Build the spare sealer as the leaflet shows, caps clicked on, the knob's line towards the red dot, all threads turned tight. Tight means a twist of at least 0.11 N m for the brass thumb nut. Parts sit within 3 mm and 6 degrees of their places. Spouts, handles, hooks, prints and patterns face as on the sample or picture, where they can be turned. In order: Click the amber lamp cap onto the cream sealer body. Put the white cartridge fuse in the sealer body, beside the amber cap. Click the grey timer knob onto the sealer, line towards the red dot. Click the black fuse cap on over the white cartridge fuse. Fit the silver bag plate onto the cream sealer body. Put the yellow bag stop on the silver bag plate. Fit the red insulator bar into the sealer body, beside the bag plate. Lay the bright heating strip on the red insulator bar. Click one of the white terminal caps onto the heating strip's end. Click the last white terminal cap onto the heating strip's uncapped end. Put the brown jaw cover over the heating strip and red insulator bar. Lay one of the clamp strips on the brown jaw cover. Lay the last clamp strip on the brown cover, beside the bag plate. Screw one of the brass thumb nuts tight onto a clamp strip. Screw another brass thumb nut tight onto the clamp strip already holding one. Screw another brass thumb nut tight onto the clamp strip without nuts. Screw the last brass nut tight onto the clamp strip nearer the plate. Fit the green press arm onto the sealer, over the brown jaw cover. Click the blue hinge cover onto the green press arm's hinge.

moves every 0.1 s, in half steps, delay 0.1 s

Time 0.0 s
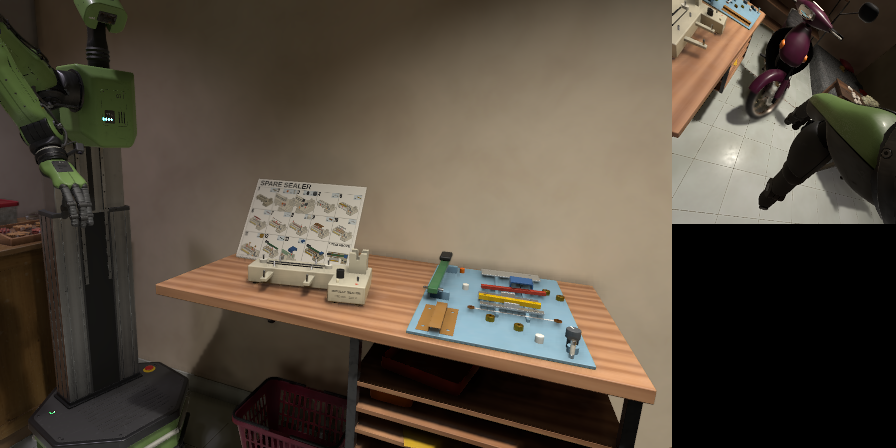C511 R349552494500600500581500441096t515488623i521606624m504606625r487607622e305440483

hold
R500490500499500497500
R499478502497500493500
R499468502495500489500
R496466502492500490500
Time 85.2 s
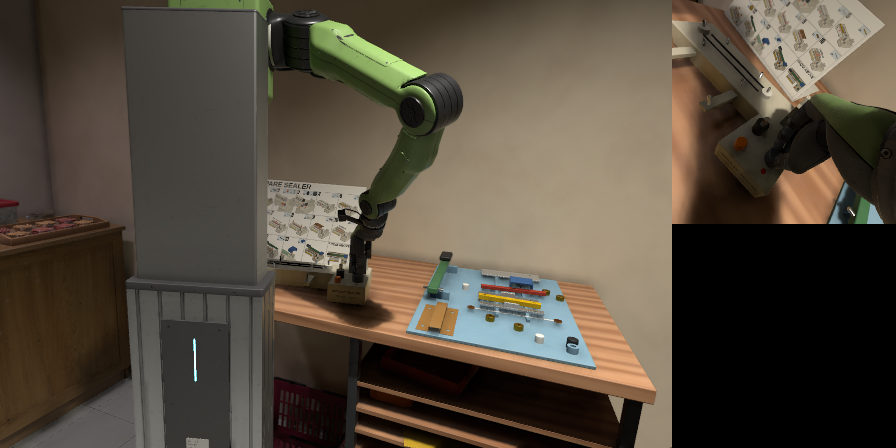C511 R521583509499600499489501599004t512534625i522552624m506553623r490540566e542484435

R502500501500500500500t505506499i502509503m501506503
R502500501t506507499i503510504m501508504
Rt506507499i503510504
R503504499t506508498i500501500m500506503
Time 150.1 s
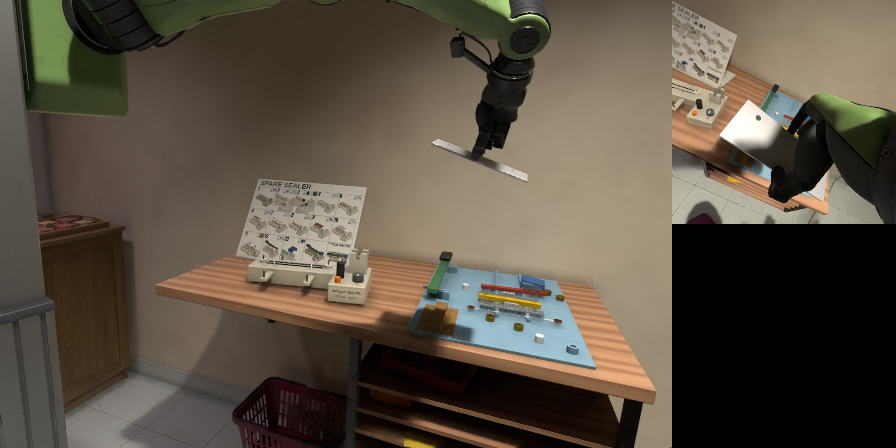C511 R565507437483598507538499593033t516514611i515579612m506545563r490543556e497441406

R499498494 B500500520
R500498493
R500498493
hold
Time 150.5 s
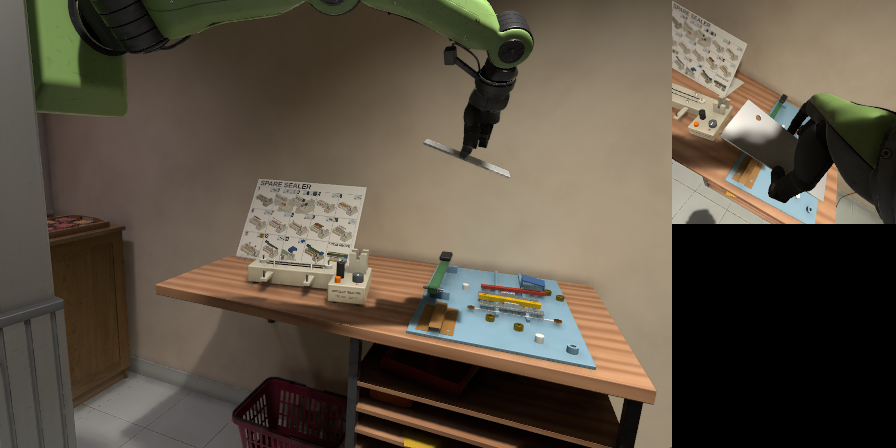C511 R565507451483598506531499595033t516514611i515579612m506545563r490543556e500441415

hold
hold
R501516510504508501500
R501536520508518498500
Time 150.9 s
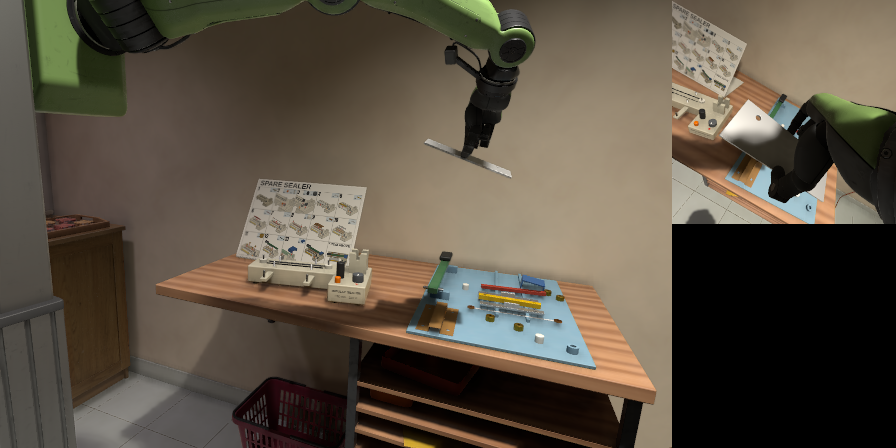C511 R565507450483598506531499595033t516514611i515579612m506545563r490543556e499441415

R500556526513528499500
R496566531517534499500
R493568536518536498500
R486564539518536498500
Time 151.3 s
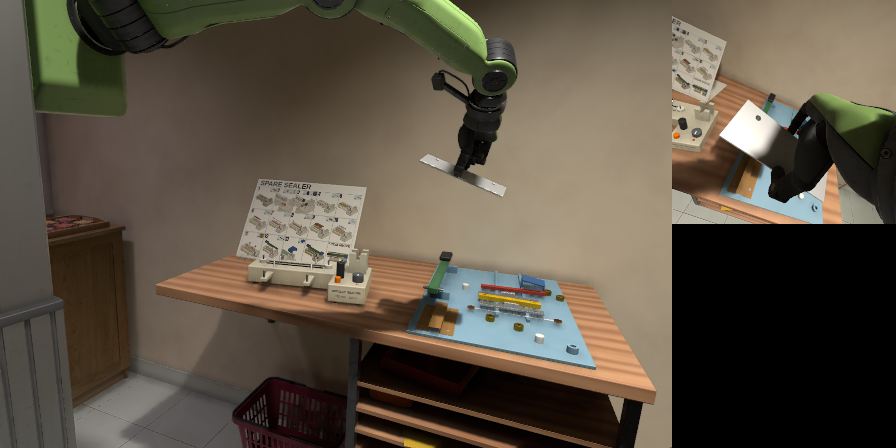C511 R565517455485597517547492588033t516514611i515579612m506545563r490543556e498444409

R483560537518536498500
R480556535520538499500
R477552531519538496500
R476548530518536498500
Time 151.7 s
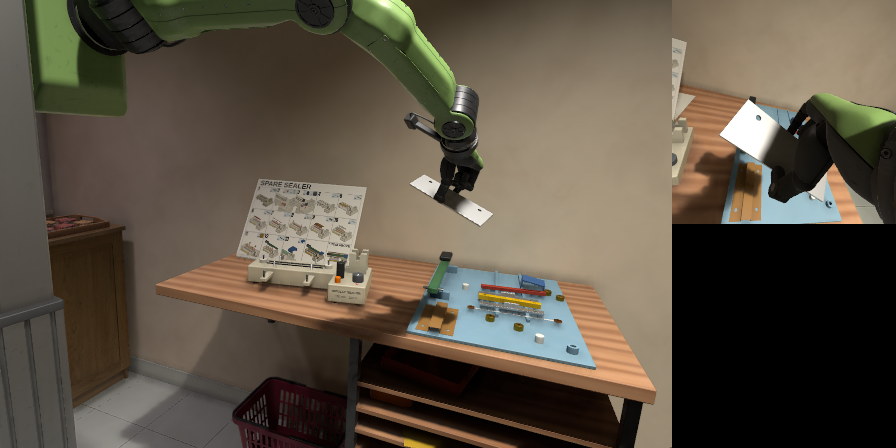C511 R562530463493594533568480571033t516514611i515579612m506545563r490543556e495452400

R474544528517536497500
R472540527516538498500
R471536526514538500500
R469534525513538499500
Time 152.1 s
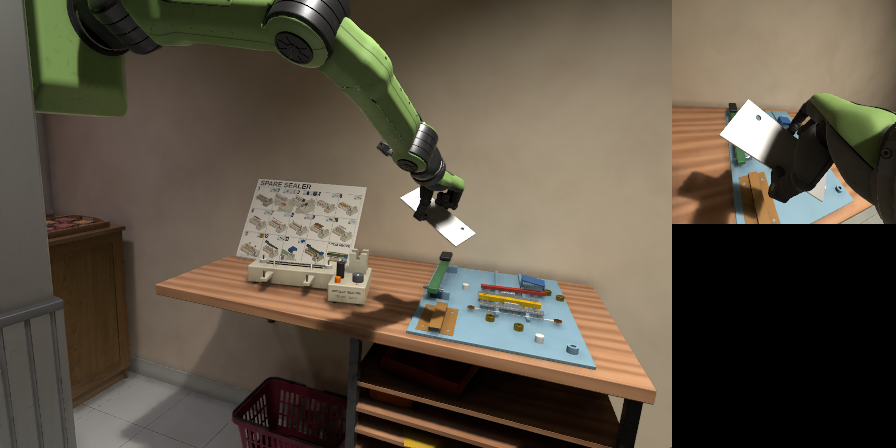C511 R557539470505590544583472547033t516514611i515579612m506545563r490543556e491465393

R469532522512540500500
R467530521511540502500
R467528521508540505500
R467526521504538508500
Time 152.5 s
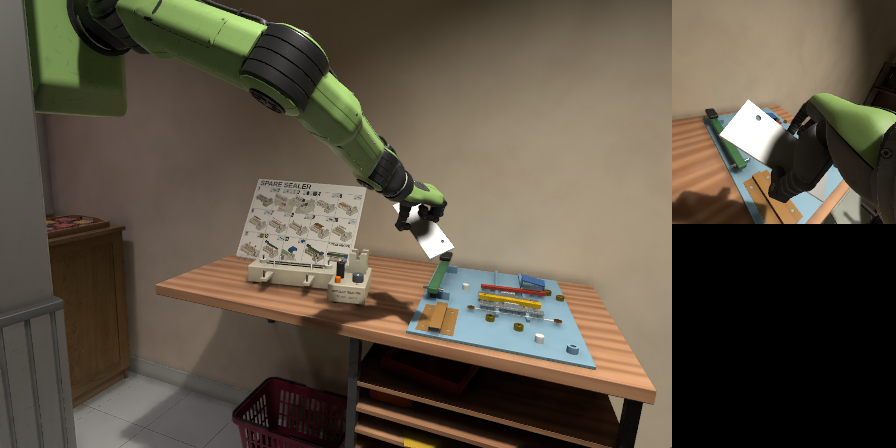C511 R551546475517586549593470520033t516514611i515579612m506545563r490543556e484482390

R465522520503538509500
R465522520501538513500
R466522519502538516500
R468520520502536518500
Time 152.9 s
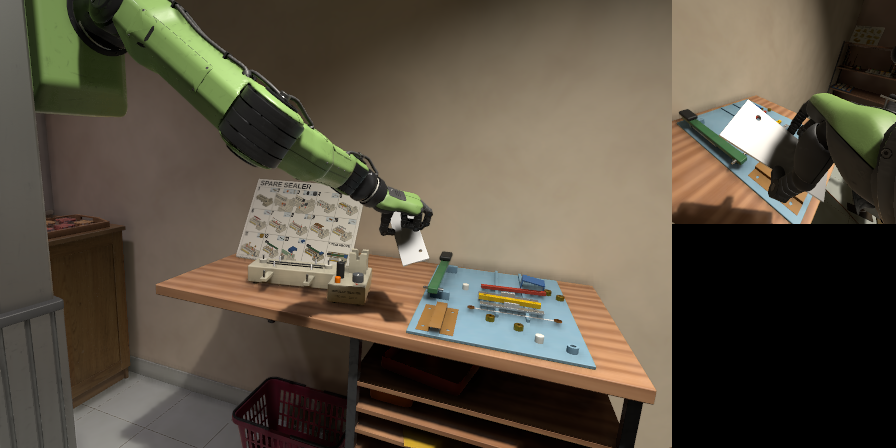C511 R544551479524586545597476492033t516514611i515579612m506545563r490543556e476500394

R468520520501534520500
R469520522500534522500
R469518522499534523500
R470518523501532524500
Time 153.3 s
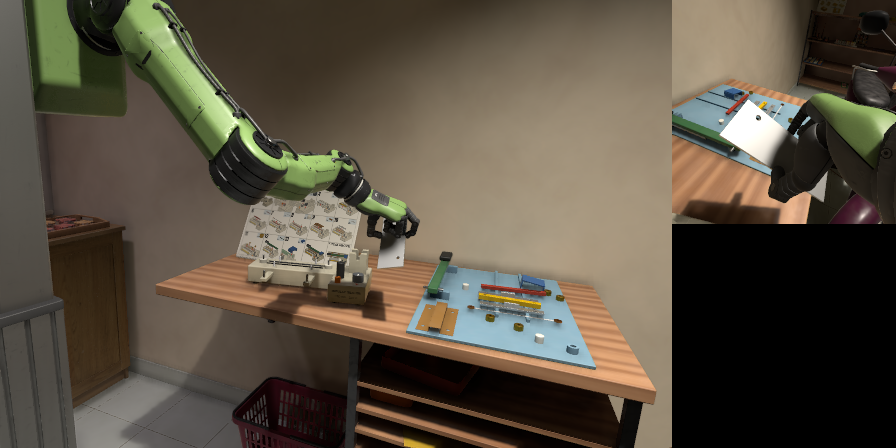C511 R538555483523589540594490468033t516514611i515579612m506545563r490543556e470513405

R472518525501532524500
R474516526502532526500
R474514528502532526500
R474514528502532526500
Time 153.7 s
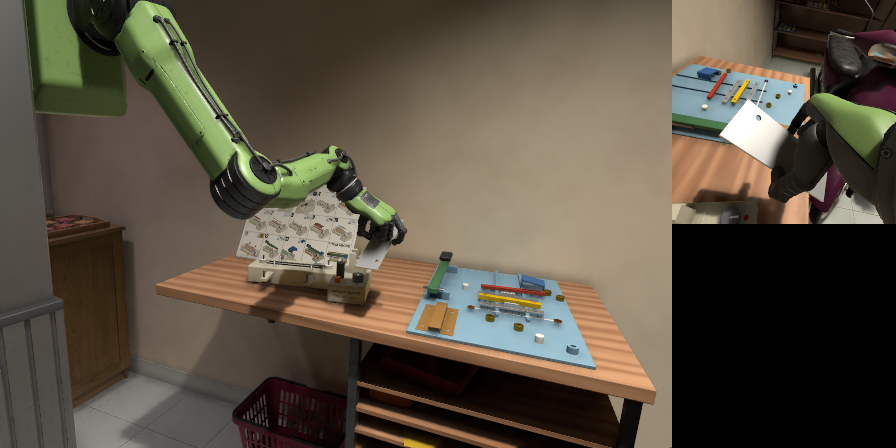C511 R532559488516592537584506446033t516514611i515579612m506545563r490543556e466521419

R476514530502532523500
R475514531502532523500
R476514532501532524500
R475512534499532523500
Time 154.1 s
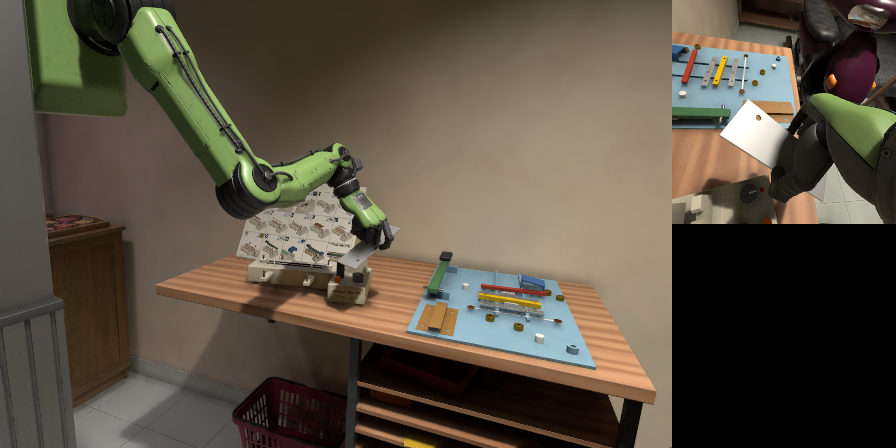C511 R526562494509593535567521429033t516514611i515579612m506545563r490543556e464523434

R475512534500534522500
R474512536500534522500t500511497
R471514536498534521500
R469514537496534521500
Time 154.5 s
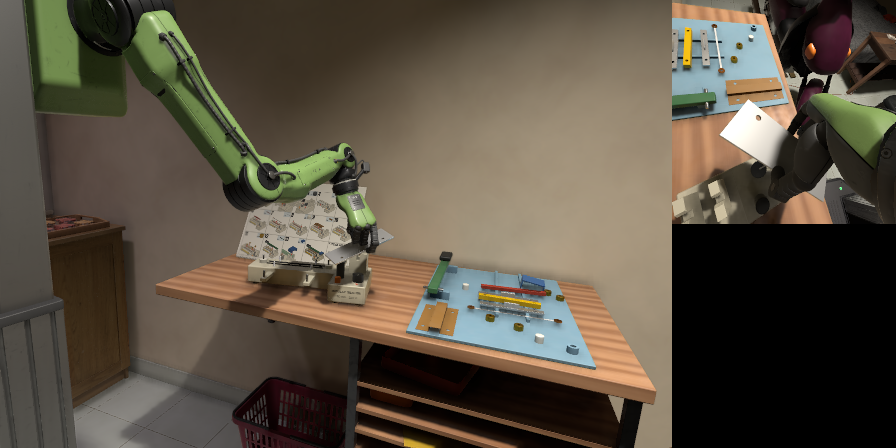C511 R521565502502594534544530415033t516514611i515579612m506545563r490543556e464522448

R464514536494534520500
R460514539492534519500
R454518537490534519500
R447520537487534520500
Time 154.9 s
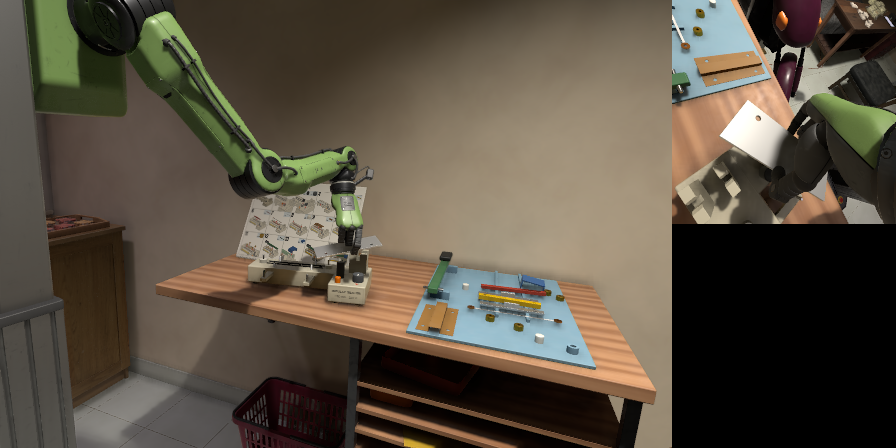C511 R514569509496595531518531407033t515514611i515579612m506545563r490543556e463519462

R438522536483532518500
R428524534482530517500
R418524530480528516500
R413524527477524516500
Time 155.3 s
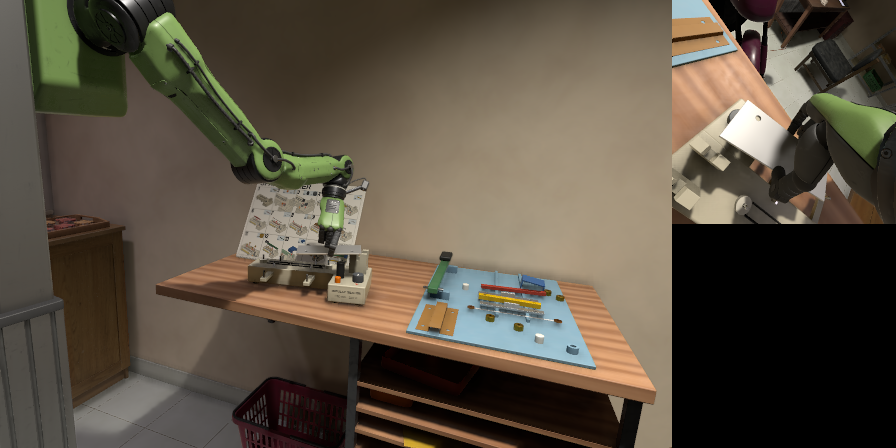C511 R501573516490597522491521403033t515514611i515579612m506545563r490543556e461513475

R412522521477520513500
R415518516478514512500
R427514509480510508500
R442510505484508506500
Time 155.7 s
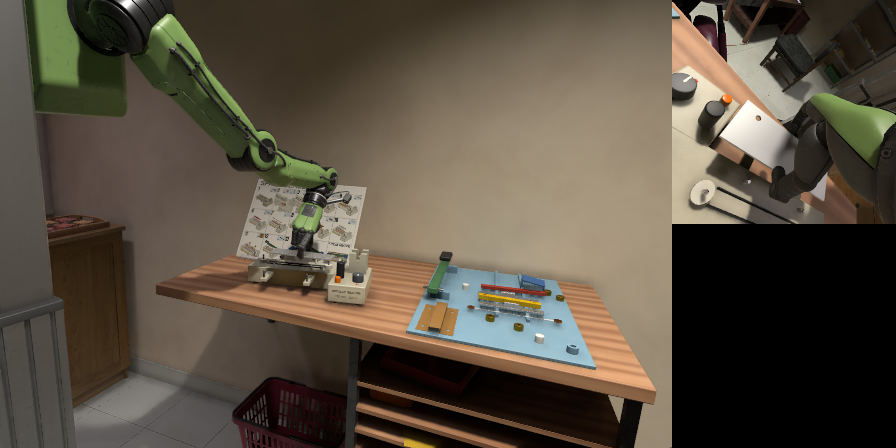C511 R483578520483598507476503403033t515514611i515579612m506545563r490543556e456508486

R467504502491504503500
hold
hold
hold
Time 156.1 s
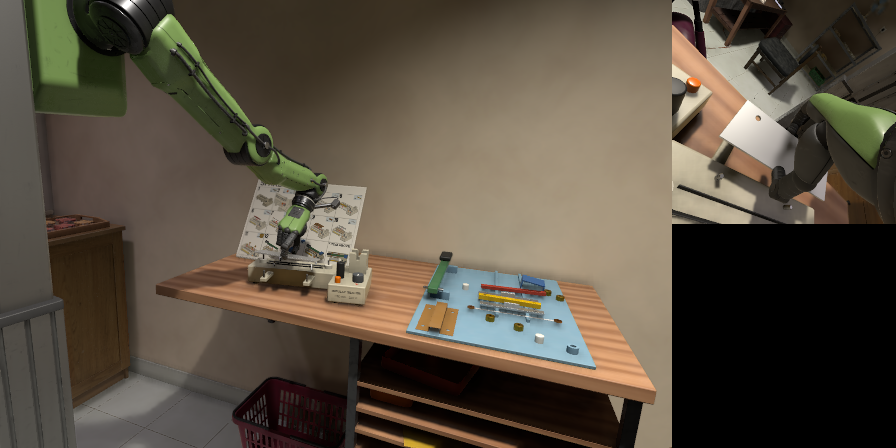C511 R475579521480598501472495404033t515514611i515579612m506545563r490543556e453505490

R502508497503496502500
R502516494508490503500
R501524491513492499500
R500526493517494492500
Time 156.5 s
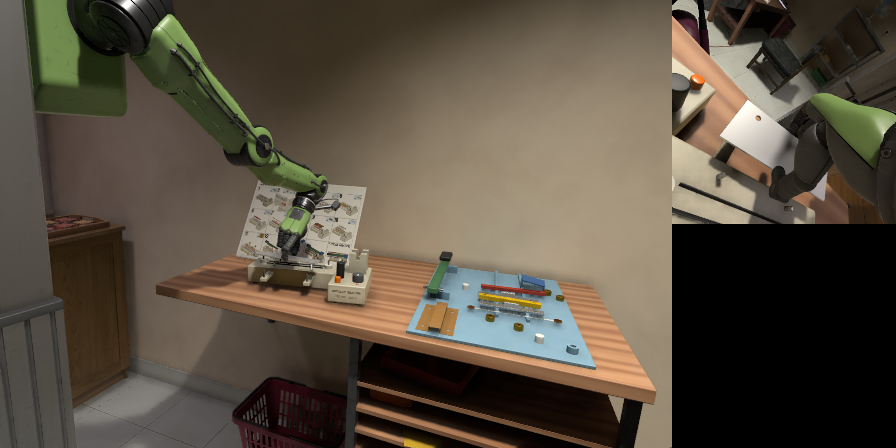C511 R475581520478598502475497403033t515514611i515579612m506545563r490543556e453507489

R499526494517498489500
R498520496514500490500
R498516499510502492500
R498516499
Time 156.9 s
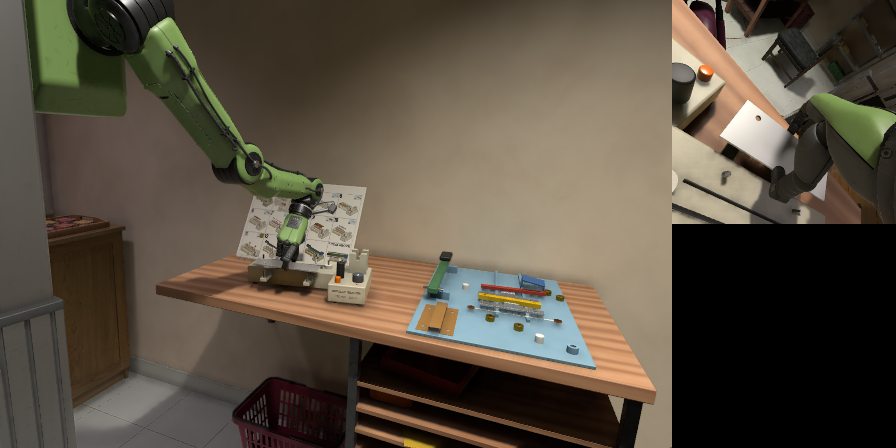C511 R475586519484598513478509403033t515514611i515579612m506545563r490543556e449516481

R500510500
hold
hold
hold
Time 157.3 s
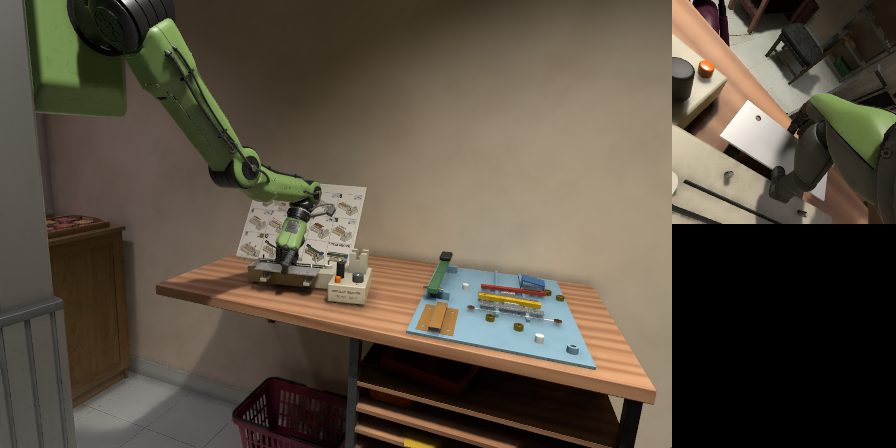C511 R475588519486598515478511403033t515514611i515579612m506545563r490543556e448518480

R500500500
R498502499503500499500
R498506499
R498508499
R500510500
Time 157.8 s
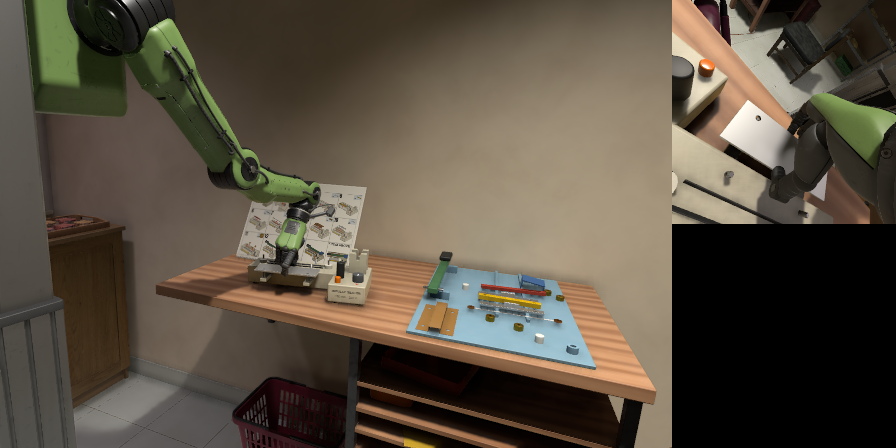C511 R475589519487598516478513403033t515514611i515579612m506545563r490543556e448518479

R499510502
R500510500
R500506500
R500504500
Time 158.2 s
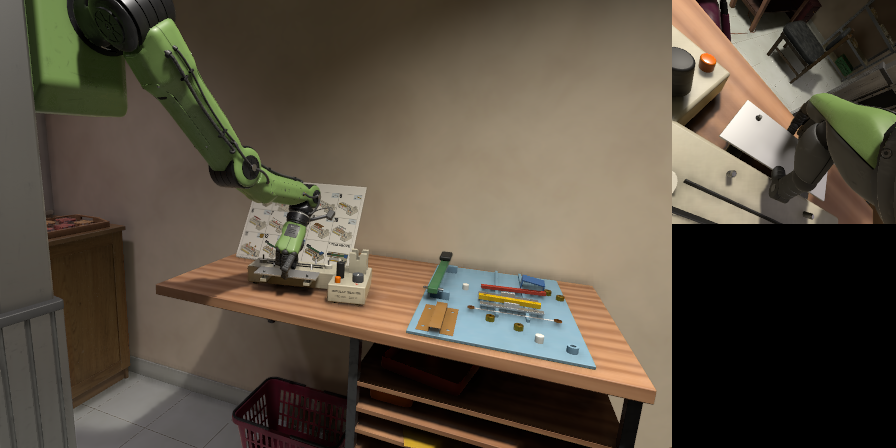C511 R475592519486598516478512403033t515514611i515579612m506545563r490543556e448517480

hold
hold
hold
R500496500t501506499i501495499
R500492500t501500500i500499500
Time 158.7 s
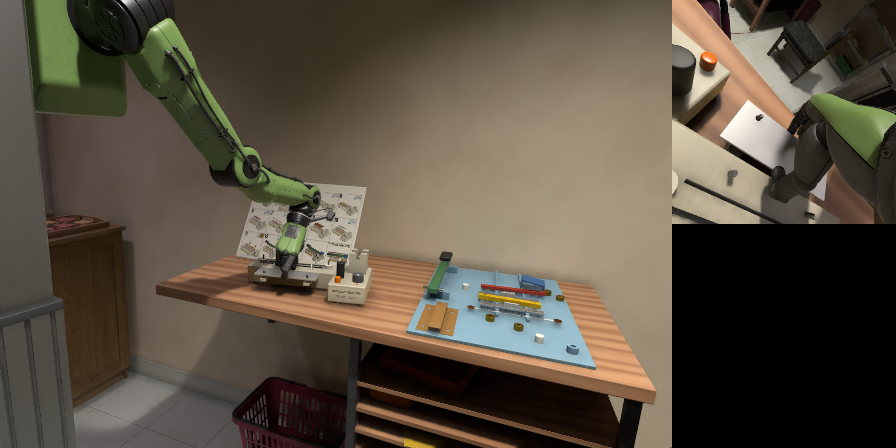C511 R475592519487598516478513403033t515514611i515579612m506545563r490543556e448517481

Rt500499502i500501502
hold
Rm500500501
Rt500499501i500501500m500499505r500498505
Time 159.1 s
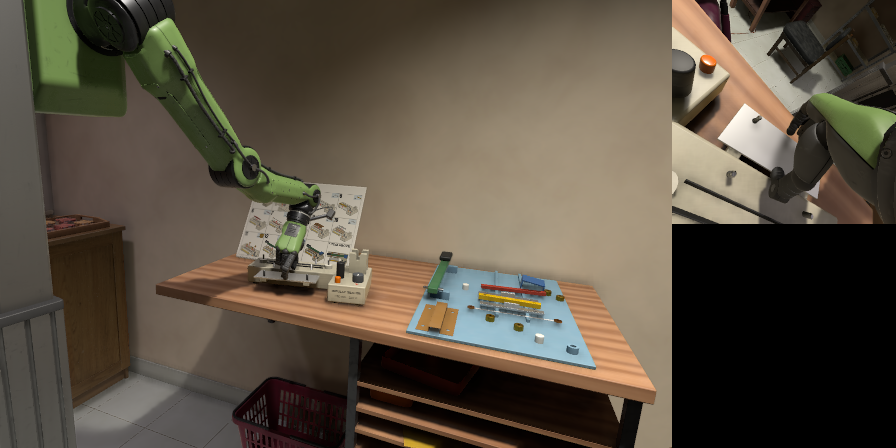C511 R475591519487598516478513403035t515513613i515580614m506545563r490543556e448517480

R500498500t500498500i500502500m500500506r500499505
R500484500500500500500m500500506r500499505
R502470501m500500506r500499506
R503466502492498504500m500499505
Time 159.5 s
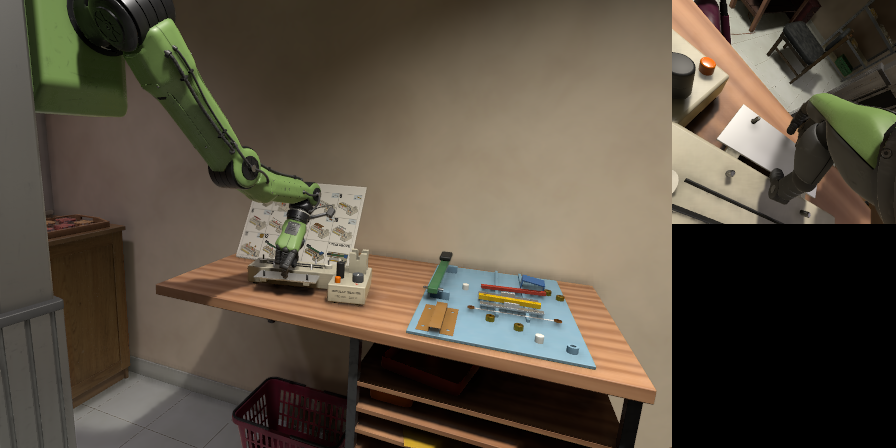C511 R475589520487598516478513403037t515511613i515582614m506544570r490541561e448518480

R502472501484498513500
R502474504482498517500
R502474504483498515500r500500501
R503474502488498511500
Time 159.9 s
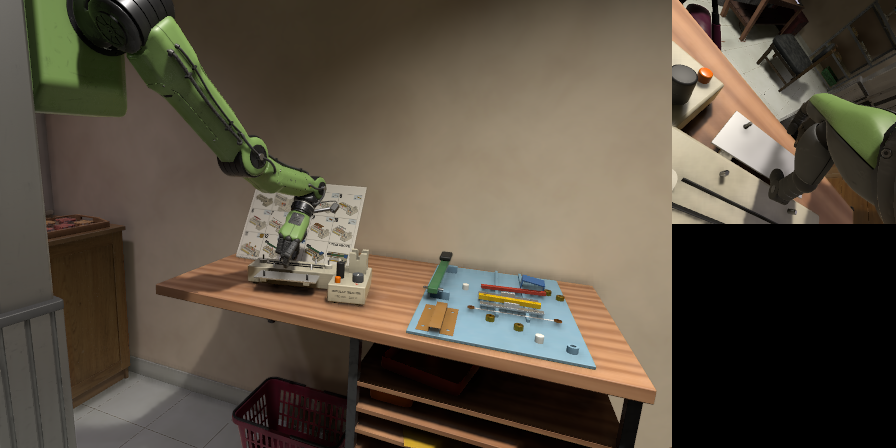C511 R475583520478597506479501402037t515511613i515582614m506543574r490540565e451512485

R502476501492498509500
R498486499494500506500
hold
R500500500
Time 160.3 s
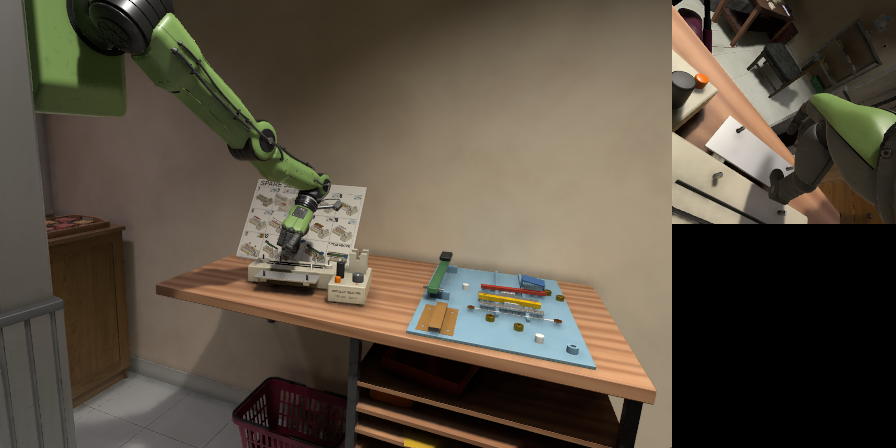C511 R475579519473596500479494402037t515511613i515582614m506543574r490540566e455503492

hold
hold
Rt500498503i501504504m500500505
Rt502491508i503511509m499505522
Rt503484510i504518509m499527543
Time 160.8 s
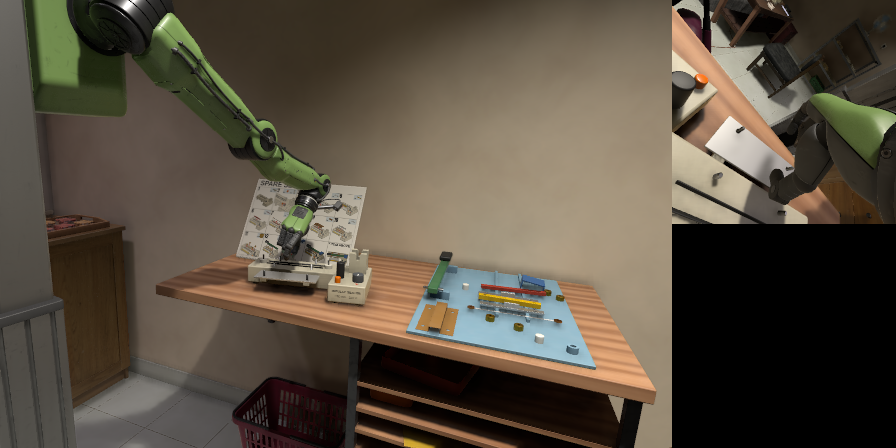C511 R476579520473596500479494402038t515510614i515584615m506543575r490540566e455502492

Rt499481507i507517505m500552544
Rt499486502i506508502m501555527
Rt498493500i504504500m501535507
Rm501517500
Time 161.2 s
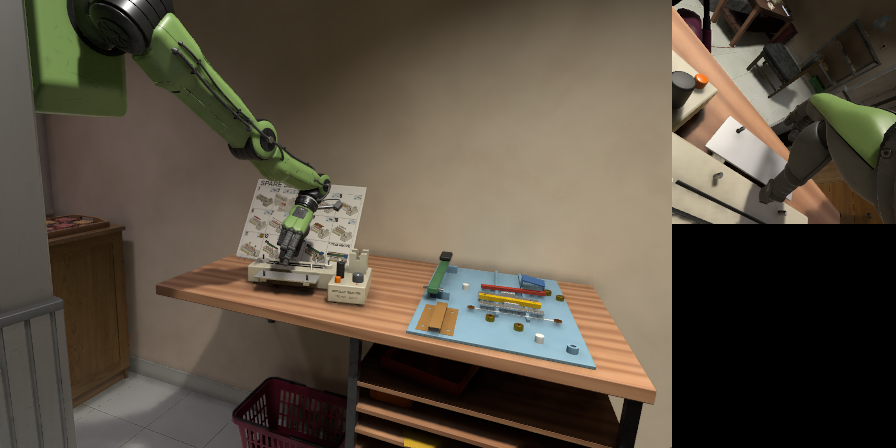C511 R476579520473596500479494402092t516490624i522604624m505590626r490540566e455502492

hold
R503498499t500504501i500493501m500495500
R520494492501502498500t500512501i500485501m500489499
R543490483501504496500t500516501i500486500m500489499
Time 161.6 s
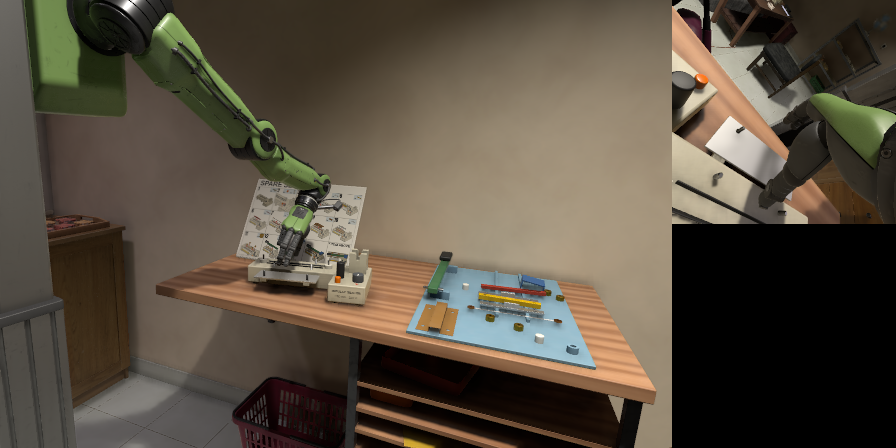C511 R476579519473596500479494402096t515489623i523603625m506604626r490540566e455502492

R567484470500506493500t500513500i500489500m500488500
R586478461501508491500t500511500i500488500m500487500
R593474453499510490500t500513500i500487500m500488500
R592470451499510490500t500513500i500488500m500488500
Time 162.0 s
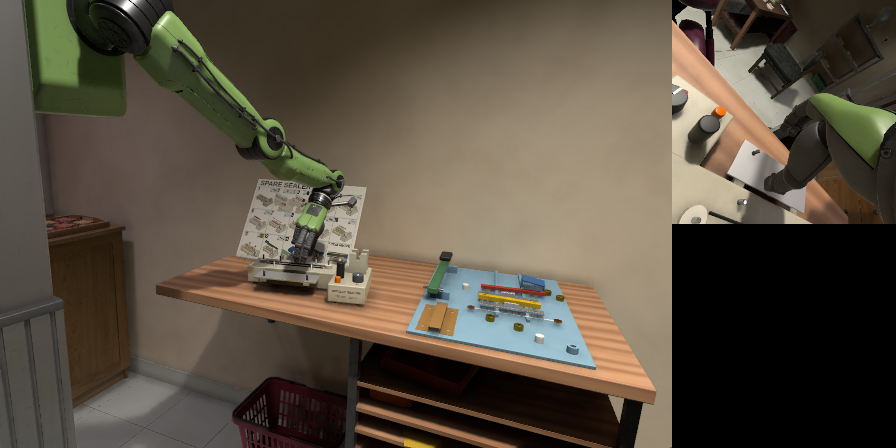C511 R488576514477597501475496403066t515506624i523586625m506588625r490540566e462502488

R591466449499510490500t500511500i500488500m500488500
R588464446499510490500t500509500i500488500m500488500
R586464442499510490500t500509500i500495500m500489500
R584462441501510491500t500508500i500496500m500495500
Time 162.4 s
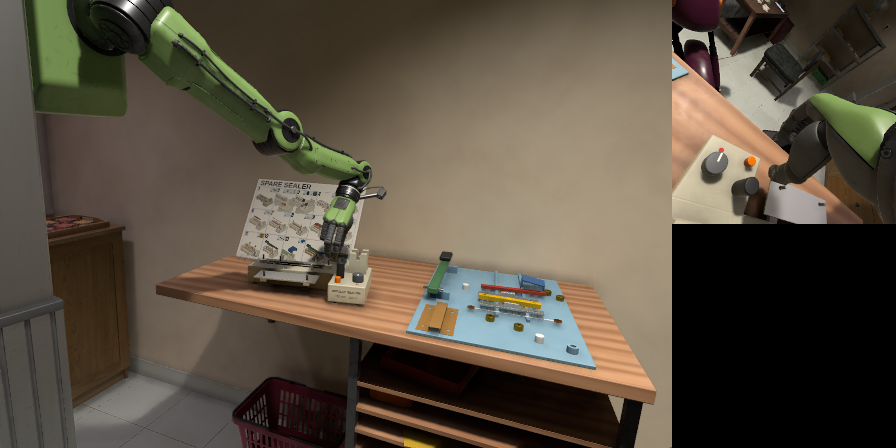C511 R508569503484599502468497405036t515520624i523569626m506572625r490540566e472498481

R581460438501510491500t500503500m500496500
R578458436499510490500i500499500m500499500
R571458436499510490500t500505499i500496499m500496499r500500499
R565460442501510491500t500502500i500499500m500499500r500501500
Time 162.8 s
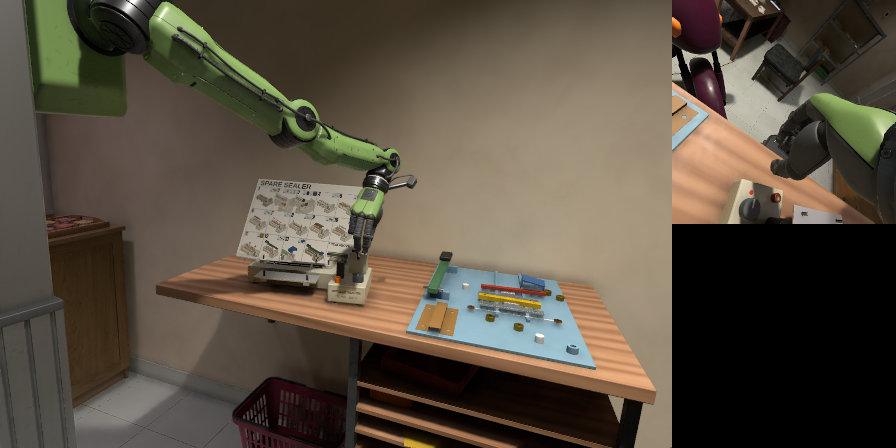C511 R525561491491600503461500408024t515526625i523566626m506566625r490540566e481493474

R549468451500508493500t500505499i500497500m500498500r500500499
R536476464499506494500t500499500i500502500m500501500r500500501
R518486480m500501500
hold
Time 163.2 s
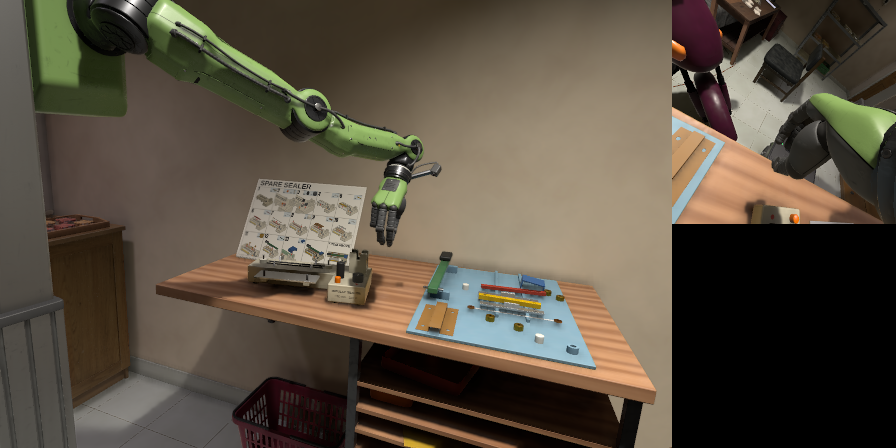C511 R536554480496600504456502410018t515530624i523564625m506564625r490540566e486489468

R500500500500500500500
hold
hold
hold
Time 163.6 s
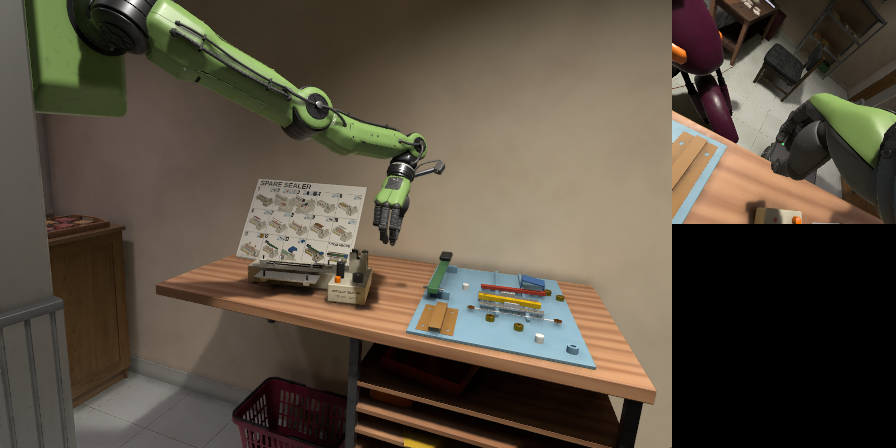C511 R537554479497600504455502411022t515528624i523566625m506565625r490540566e487488468

B500500495
B500500485
B500500473
R499500497 B500500462
R501500496 B500500452
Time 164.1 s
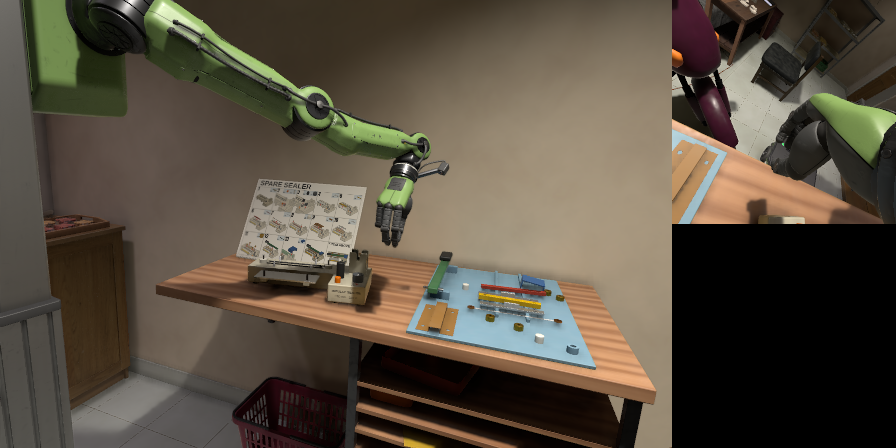C511 R538554473497600504452502412022t515528624i523566625m506565625r490540566e488489463

B500500443
B500500436
R499498497 B500500429
B500500423
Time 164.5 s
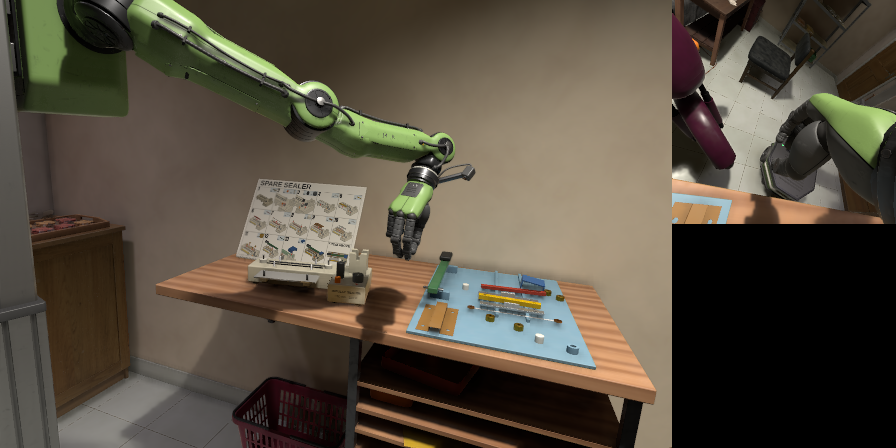C511 R542554447497600505439502421022t515528624i523566625m506565625r490540566e490489445

B500500419
B500500417
B500500416
B500500417
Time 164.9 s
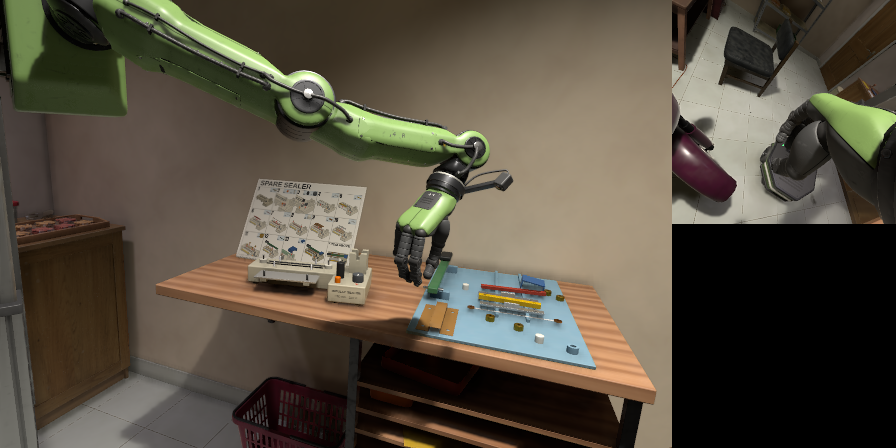C511 R539554407498600505422502437022t515528624i523566625m506565625r490540566e488489418

B500500419
B500500422
B500500428
B500500434
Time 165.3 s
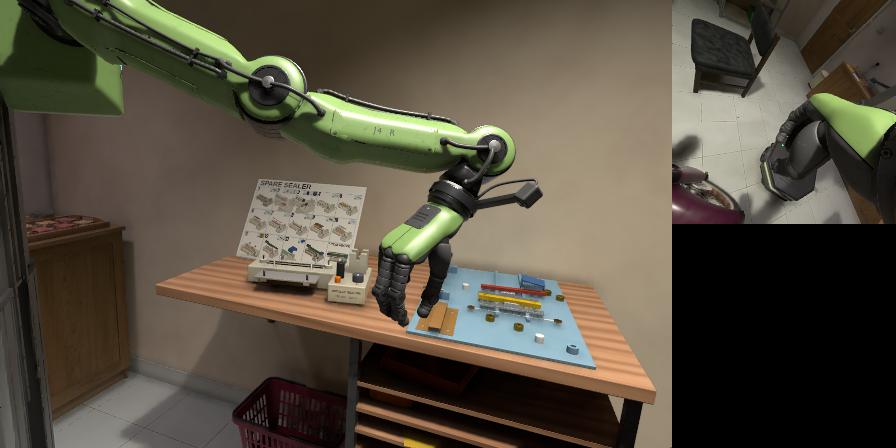C511 R526554369499600505410502457022t515528624i523566625m506565625r490540566e480488391

B500500442
R501500503 B500500451
R501500503 B500500461
B500500471
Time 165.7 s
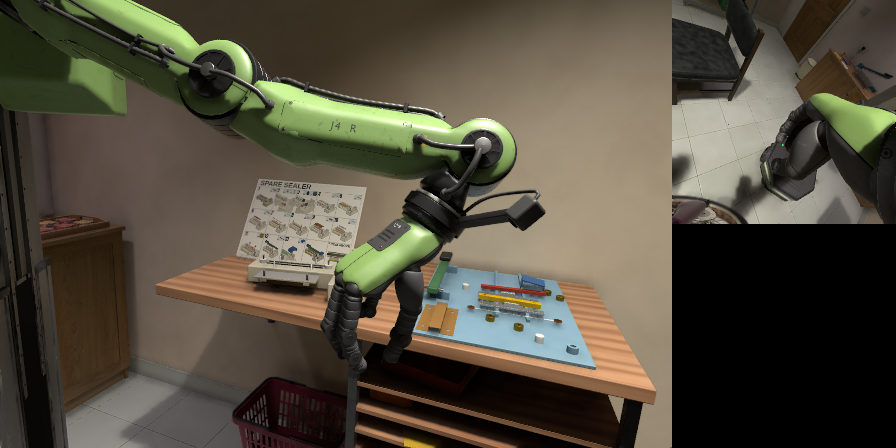C511 R512554344501600506404502473022t515528624i523566625m506565625r490540566e470488373

R501500506 B500500482
R501500506
B506500506
B515500517
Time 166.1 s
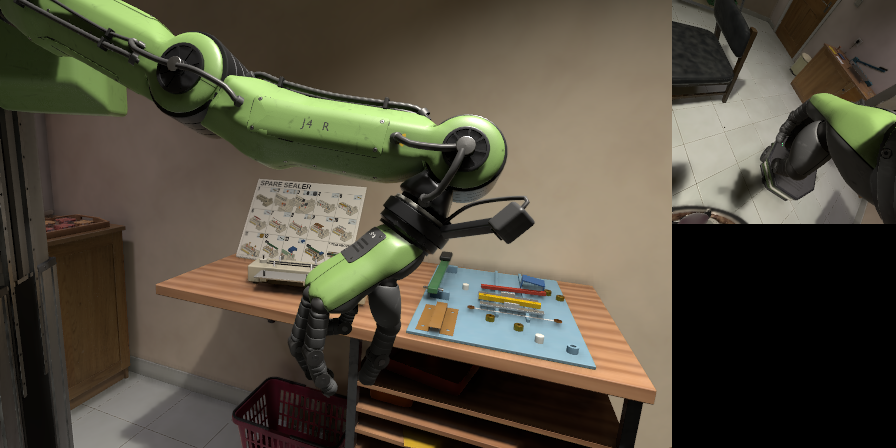C511 R506554336501600505402502479022t515528624i523566625m506565625r490540566e466488368

R503500502 B527501529
R508502505 B537501539
B546502548
R506502506 B553503556
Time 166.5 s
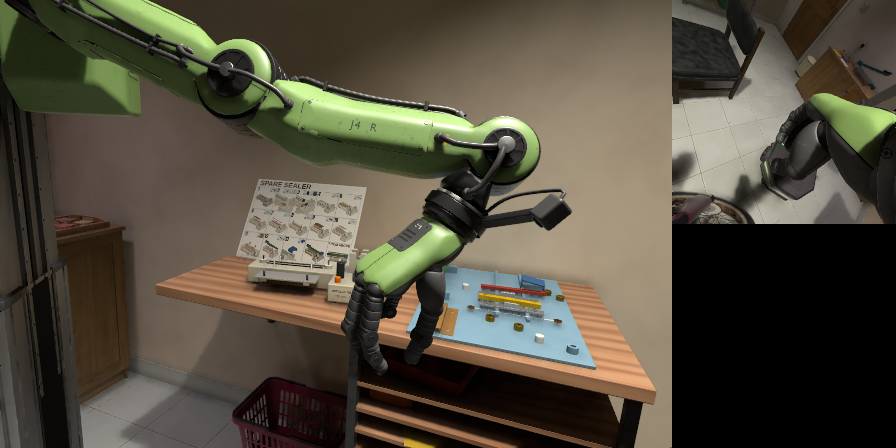C511 R522553348501600506404503472022t515528624i523566625m506565625r490540566e480488377

B560503563
B566504567
B569504571
B571505575
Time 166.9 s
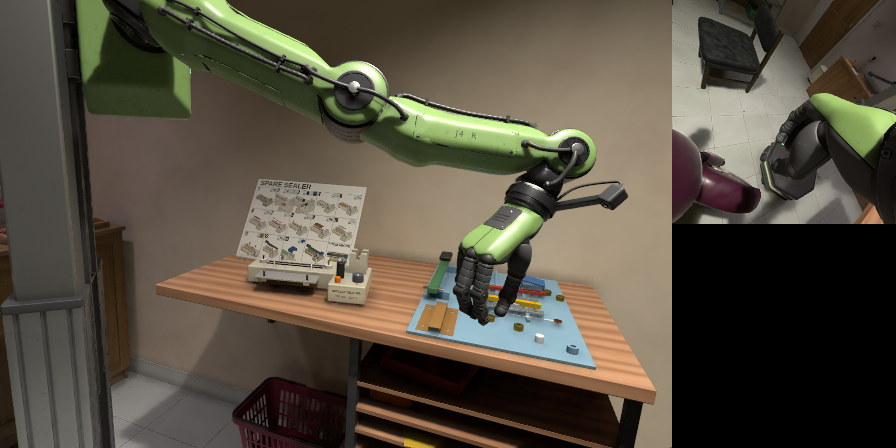C511 R560554382500600506410502455022t515528624i523566625m506565625r490540566e513489403

B571505574
B570505573
B567505569
B563504564
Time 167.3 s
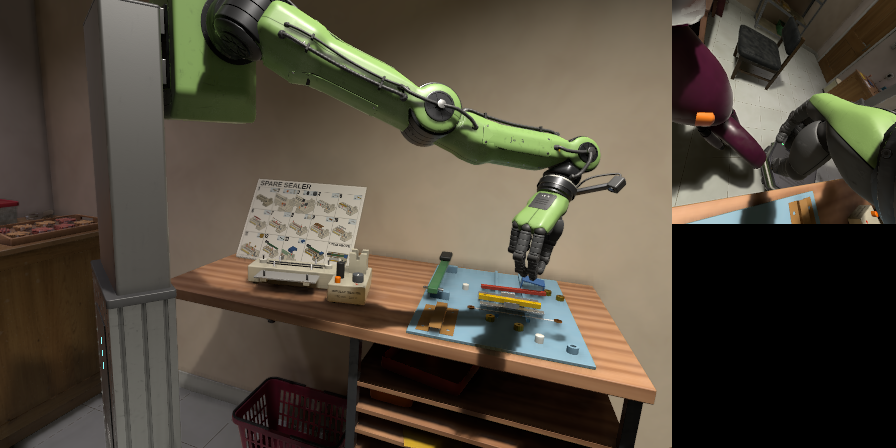C511 R597554432498600505422502437022t515528624i523566625m506565625r490540566e546489442

B556503557
B549503549
B540502542
B530502531
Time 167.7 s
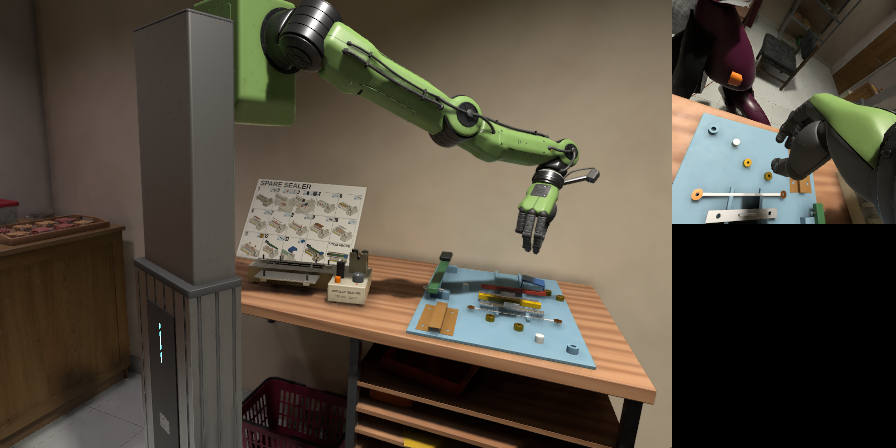C511 R618554477497600505434502425022t515528624i523566625m506565625r490540566e566489478

R496498495 B520501520
B510501510
R498498492 B504501509
B503501521
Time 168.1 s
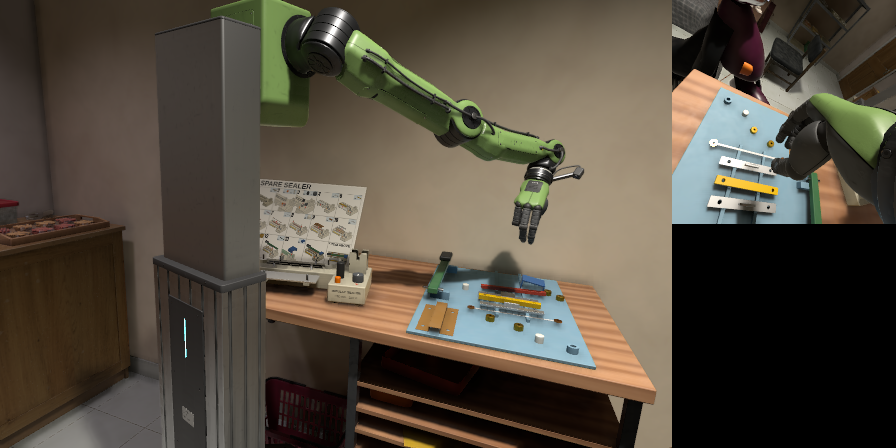C511 R624554495497600504439502420022t515528624i523566625m506565625r490540566e572489492

B504501534
B505501533
B503501518
hold
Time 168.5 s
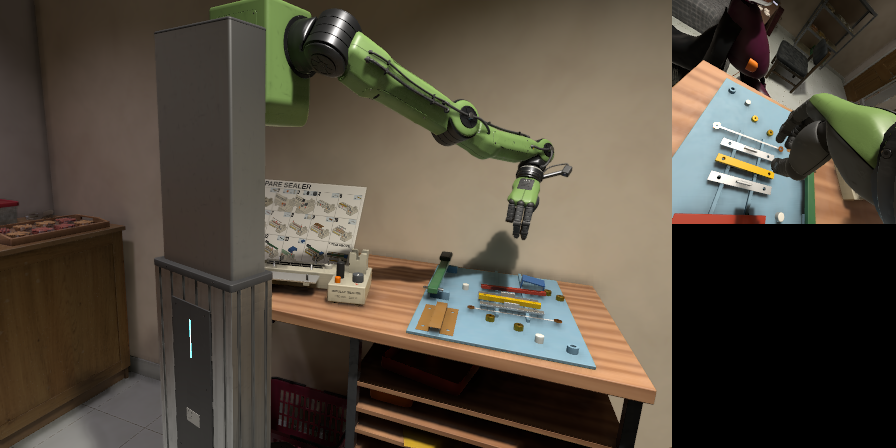C511 R624554508497600505445502416022t515528624i523566625m506565625r490540566e573488502

R499498490
hold
hold
hold
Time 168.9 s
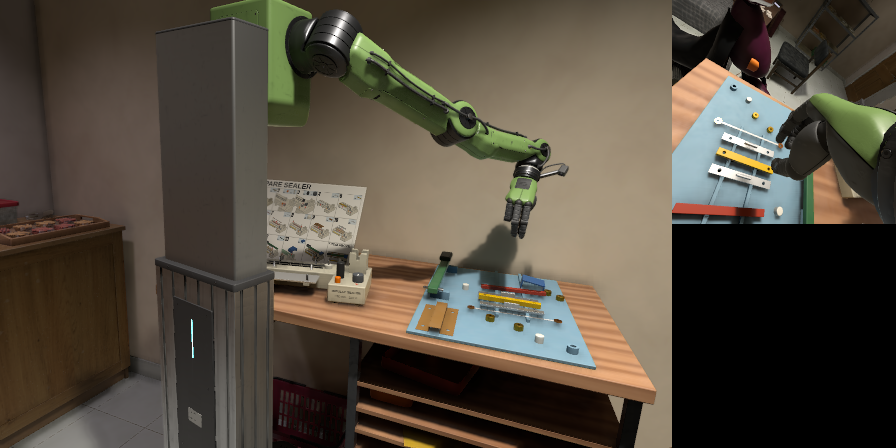C511 R624554508497600505446502416022t515528624i523566625m506565625r490540566e573489503

R499502504 B500500500
R498508499e500508500
R499520494e500522500
R499536497e500534500
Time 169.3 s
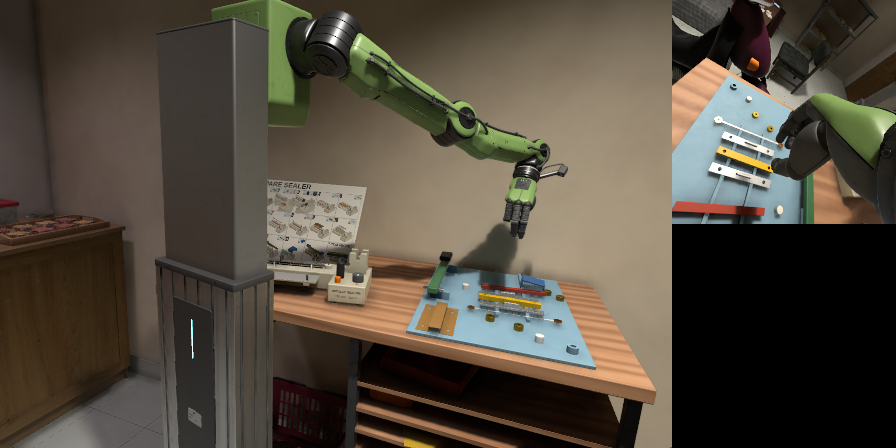C511 R624554509497600504446502416022t515528624i523566625m506565625r490540566e573489503

R502550501e501540503
R502554504e501544503
R501550503e499546502
R500546500e500546500
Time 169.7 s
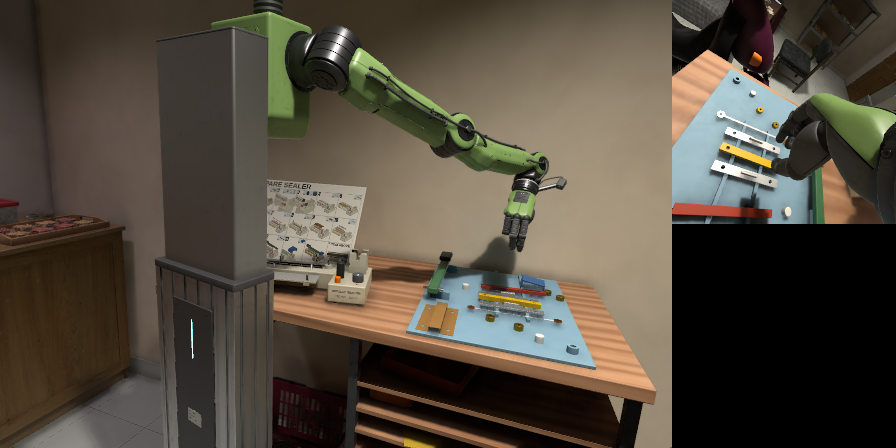C511 R624564509497600505446502416022t515528624i523566625m506565625r490540566e573497503

R500544500e500546500
R500546500e500548500
R502546501e500548500
R500544500e500548500
